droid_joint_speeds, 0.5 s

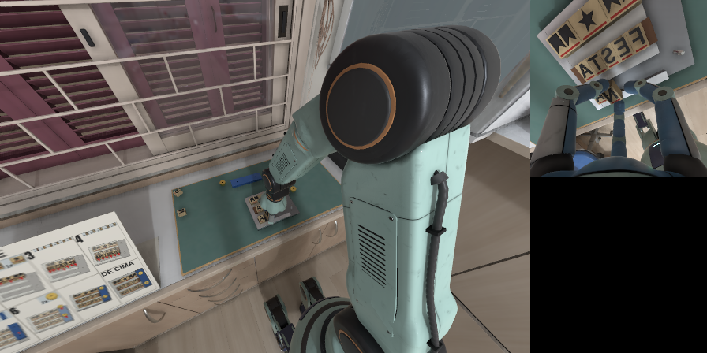R joints -2 14 131 -2 17 154, 365 15 62, 14 0 -99, -85 -51 -12, 28, tips 0 -24 147, 15 9 145, -20 13 147. Torso joints 188. Base. Camera 49 179 685, 60 -26 -75, -40 -92 0

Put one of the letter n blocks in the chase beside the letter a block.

[0.01, 0.03, 0.00, 0.10, -0.02, -0.04, 0.91, 0.000, 0.000, 0.000, 0.000, 0.000, 0.000, 0.000, 0.000, 0.000, 0.000, 0.000, 0.000, 0.000]
